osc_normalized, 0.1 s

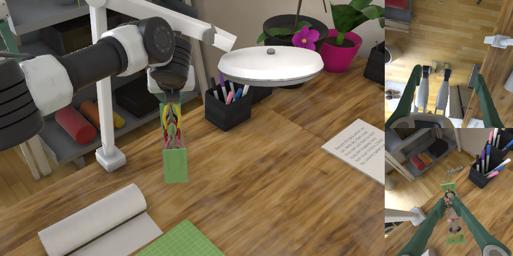R 680 -438 214, 36 51 -78, 82 -57 0, 14. L 426 -79 273, 0 0 -100, 0 -100 0, 124. Camera 198 -1085 783, 50 58 -64, 76 -65 -1

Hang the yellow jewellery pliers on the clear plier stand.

[-0.001, 0.000, -0.085, 0.000, 0.000, 0.000, 0.88, 0.000, 0.000, 0.000, 0.000, 0.000, 0.000, -1.00]
